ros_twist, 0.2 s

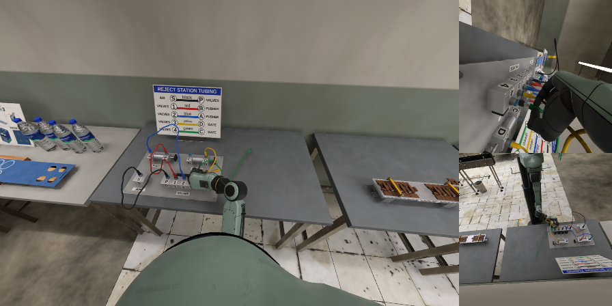R 566 15 109, 90 2 -44, 0 100 5, 0, tips 22 42 129, 25 66 131, 8 55 74, -14 52 66. Base. Head -15 48. Camera 106 -20 737, 65 -17 -74, -26 -97 0

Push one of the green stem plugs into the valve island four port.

twist: {linear: {x: 0.030, y: -0.003, z: -0.036}, angular: {x: -0.16, y: 0.11, z: 0.09}}
gripper: {position: 0.000}
thumb: {thumb_x: -0.001, thumb_y: -0.007, thumb_z: 0.005}
index: {index_x: 0.000, index_y: 0.008, index_z: 0.005}
middle: {middle_x: 0.000, middle_y: 0.000, middle_z: 0.005}
ring: {ring_x: 0.000, ring_y: 0.000, ring_z: 0.000}
cmd_vel: {linear: {x: 0.000, y: 0.000}, angular: {z: 0.00}}
head: {pan: 0.00, tilt: 0.00}
